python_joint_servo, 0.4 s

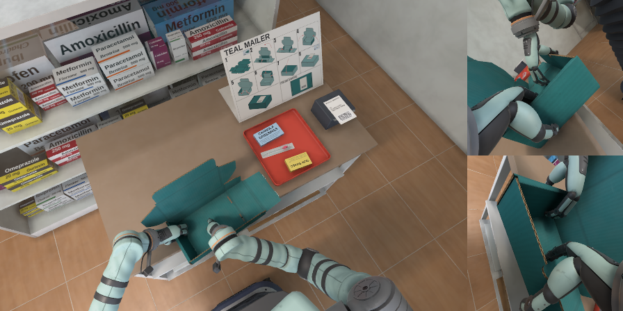R joints 34 5 -37 113 50 -141 71, 421 -42 747, -14 -33 -93, 90 34 -25, 80, tips 14 -6 103, 18 82 106, 3 90 105. L joints 43 41 -36 98 102 -74 -24, 482 93 745, 1 -14 -99, -10 99 -14, 25, tips 13 -22 104, 18 -60 105, 4 -59 105. Torso joints 172. Base. Camera 258 2 1719, 38 -20 -91, -46 -89 0
right.servo_j([0.588, 0.090, -0.645, 1.968, 0.873, -2.467, 1.248])
right.gripper.move(0.080)
right.move_thumb(0.014, -0.006, 0.103)
right.move_index(0.018, 0.082, 0.106)
right.move_middle(0.003, 0.090, 0.105)
left.servo_j([0.755, 0.722, -0.624, 1.707, 1.779, -1.299, -0.421])
left.gripper.move(0.025)
left.move_thumb(0.013, -0.022, 0.104)
left.move_index(0.018, -0.060, 0.105)
left.move_middle(0.004, -0.059, 0.105)
torso.move(0.172)
base.move(0.000, 0.000, 0.000)

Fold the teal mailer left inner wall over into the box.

right.servo_j([0.586, 0.082, -0.639, 1.941, 0.882, -2.481, 1.247])
right.gripper.move(0.065)
right.move_index(0.019, 0.074, 0.107)
left.servo_j([0.815, 0.739, -0.685, 1.721, 1.733, -1.359, -0.306])
left.gripper.move(0.007)
left.move_thumb(0.014, -0.036, 0.100)
left.move_index(0.018, -0.050, 0.103)
left.move_middle(0.004, -0.051, 0.103)
